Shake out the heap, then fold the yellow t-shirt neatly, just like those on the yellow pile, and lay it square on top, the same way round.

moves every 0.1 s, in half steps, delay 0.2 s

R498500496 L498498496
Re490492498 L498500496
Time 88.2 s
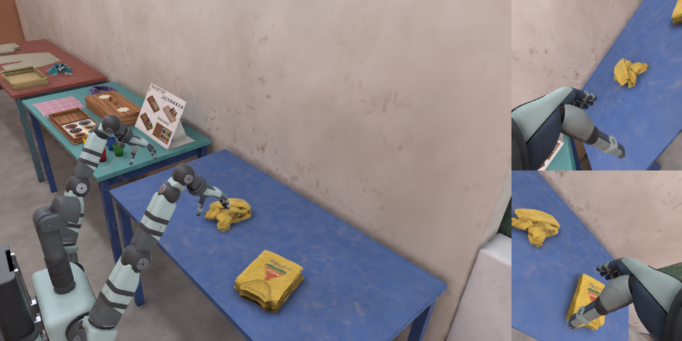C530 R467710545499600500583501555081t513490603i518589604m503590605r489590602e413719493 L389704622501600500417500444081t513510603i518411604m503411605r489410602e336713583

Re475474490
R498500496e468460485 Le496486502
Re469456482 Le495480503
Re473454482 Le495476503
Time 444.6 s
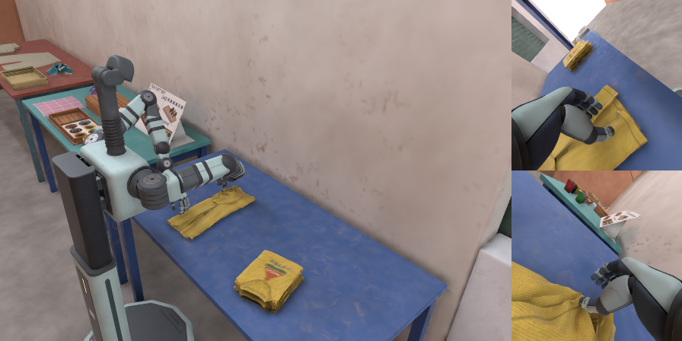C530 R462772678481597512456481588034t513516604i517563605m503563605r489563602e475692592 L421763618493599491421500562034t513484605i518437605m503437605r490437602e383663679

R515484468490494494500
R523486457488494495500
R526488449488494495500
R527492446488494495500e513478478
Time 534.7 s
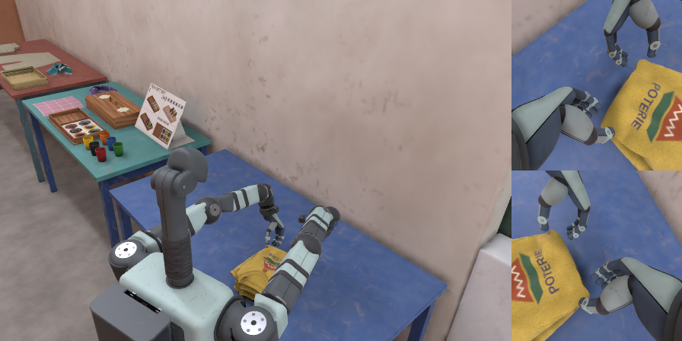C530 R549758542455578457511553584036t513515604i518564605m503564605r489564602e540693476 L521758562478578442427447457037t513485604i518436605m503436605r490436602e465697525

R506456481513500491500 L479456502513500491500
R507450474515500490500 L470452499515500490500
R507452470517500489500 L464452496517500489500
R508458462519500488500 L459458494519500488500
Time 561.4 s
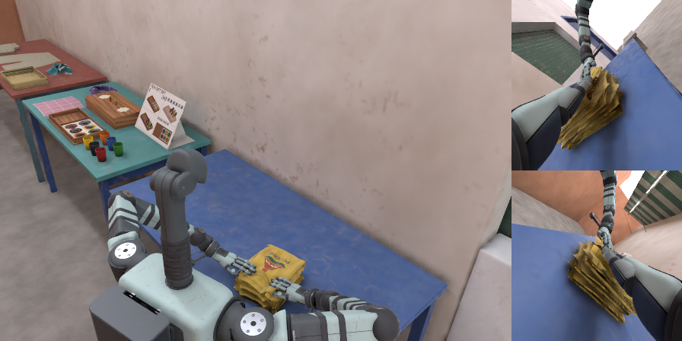C530 R532775499470591528433459563024t546587563i523620582m504627588r485621582e578699417 L486774531537591483416541537025t547413562i522379581m504371585r485378582e391701540

R499500498
Rm500503496
Rm500503495
Rm500504495
R499502498503500501500m500503496 L499502498499500498500r501501501
R499506498504500503500m500501498 L499506498498500496500r501501502
R498508501504500504500m500501498 L501510497499500494500
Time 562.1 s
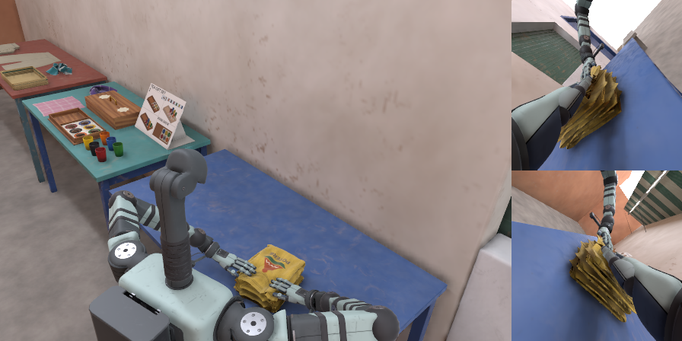C530 R532776499470591528434459563024t546587563i523620581m504628587r485622582e578700417 L486775531537591483416541537025t547413562i522379581m504371585r485378581e391702540

R496510502505500506500m500501498 L501510497499500494500r500502502
R497510499504500504500m500502497 L501510497497500495500
R497508499504500503500 L502508499497500495500
Rm500503496
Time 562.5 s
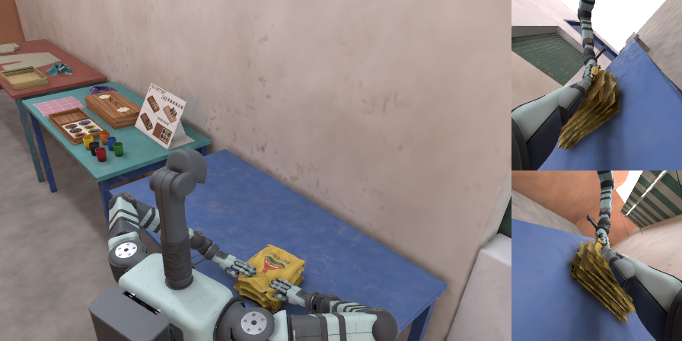C530 R531777500467589531435455561024t546587563i523620581m504628588r485622581e578703418 L487776530541589482418545536025t547413562i522379581m504371585r486378581e391704540

Rm500503496 L499502498
Rm500502496
Ri499500500m500502496r500499501 Lm500500501r499502503
Rm500502495r500499502 Lr499503503
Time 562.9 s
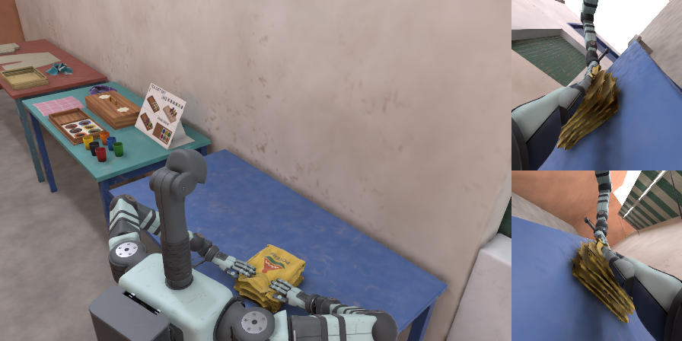C530 R531778500466588533436453560025t546587563i523621581m504629586r485622581e578704418 L487777530544588481420547536025t547413562i522379581m504371585r486378581e392705540

R499498498m500502495 L499498498m500501502
R499494498m500503494 L499494498m500501500r500503503
R499488498m500503492 L500488500m500500499
R497484499i501500501m500502497 L500484500m500501500
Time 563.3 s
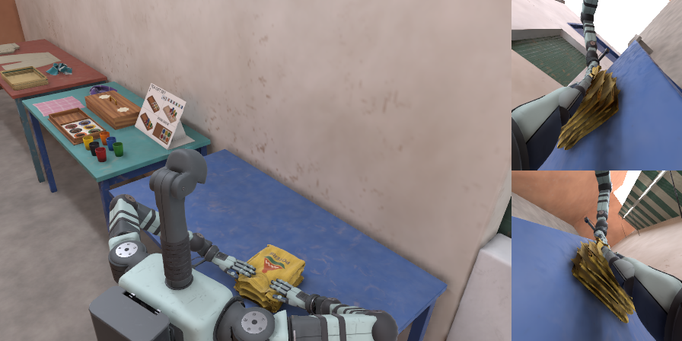C530 R531778500466588532436453560025t546587563i522621581m504630585r485622582e578704418 L487777530543588481420547536025t547413562i522379581m504371586r485378582e392705540

R497478499m500498502 L499478498
R500474500r500500499 L499476498m500500501
R502476499i500500499m500497504 L499476498m500499500r500499499
R501478502i500501498 L500478500r500498498
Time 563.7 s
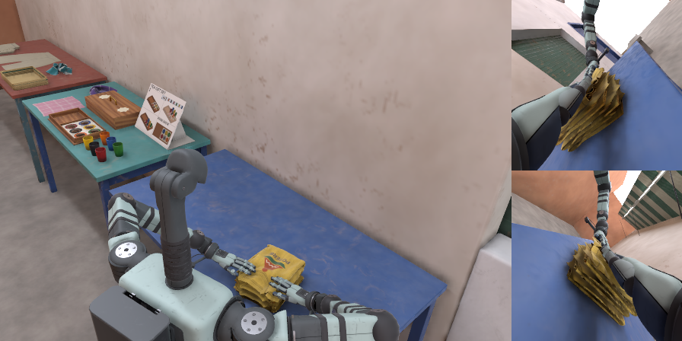C530 R531774500466588532436453561026t546587563i523621581m504631583r485621583e579702416 L487773530543588481419547536025t547413562i522379581m504372586r485380584e390704540

R507482510i500500499 L507480510
R512484519 L513484521
R517488525i500499501 L518490527
R519494529 L522492529
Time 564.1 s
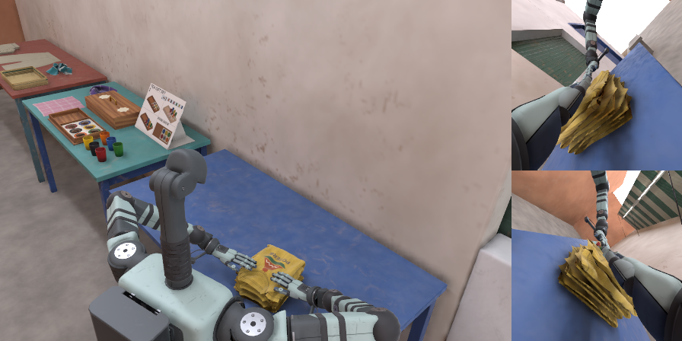C530 R532770502466588532436453561025t546587563i523621580m504629585r485621582e579700416 L488769532543588481419547536025t547413562i522379581m504371586r485378582e390701539

R520498530 L522498529
R520502530e497512526 L519504529
R516506528 L517508525
R513512522 L515510521
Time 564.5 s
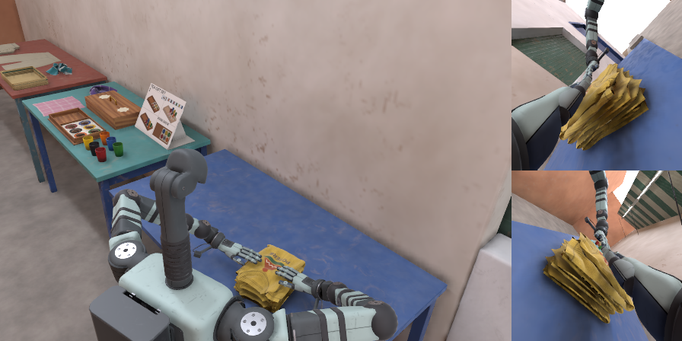C530 R537769508466588532436453561025t546587563i523620581m504629586r485621582e578699420 L492768539543588481419547536025t547413562i522379581m504371586r485378582e395701541

R508514512 L509514513
R504516503 L502518504
R499520498 L499520498
R499522498 L499522498
